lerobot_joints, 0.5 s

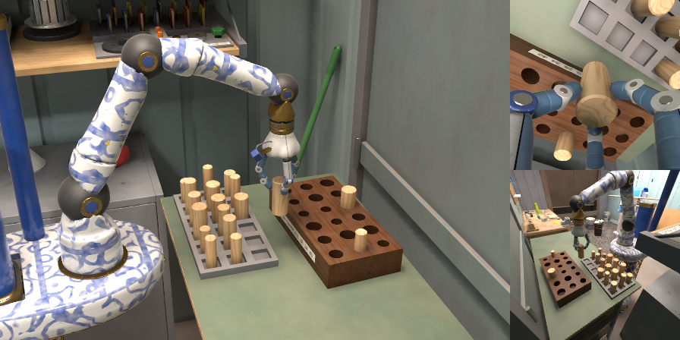R joints -9 23 -14 93 5 65 -92, 530 -11 187, -1 -1 -100, 6 100 -1, 34, tips 0 -24 146, 22 13 146, -22 13 146. Torso joints 591. Base. Camera -35 -1300 989, 32 82 -48, 93 -36 0
{"j1.pos": -9.3, "j2.pos": 23.4, "j3.pos": -13.6, "j4.pos": 93.0, "j5.pos": 5.5, "j6.pos": 64.7, "j7.pos": -92.1, "grip.pos": 24, "thumb_x.pos": 0.0, "thumb_y.pos": -24.2, "thumb_z.pos": 146.1, "index_x.pos": 22.2, "index_y.pos": 13.4, "index_z.pos": 146.1, "middle_x.pos": -22.0, "middle_y.pos": 12.8, "middle_z.pos": 146.4, "t1.pos": 590.8, "forward.pos": 0.0, "left.pos": 0.0, "turn_left.pos": 0.0}

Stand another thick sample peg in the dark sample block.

{"j1.pos": -10.4, "j2.pos": 42.1, "j3.pos": -10.4, "j4.pos": 60.5, "j5.pos": 6.9, "j6.pos": 78.3, "j7.pos": -87.1, "grip.pos": 14, "thumb_x.pos": 0.0, "thumb_y.pos": -14.3, "thumb_z.pos": 142.0, "index_x.pos": 9.1, "index_y.pos": 5.7, "index_z.pos": 140.7, "middle_x.pos": -8.9, "middle_y.pos": 5.2, "middle_z.pos": 140.8, "t1.pos": 590.8, "forward.pos": -0.1, "left.pos": 0.0, "turn_left.pos": 0.0}
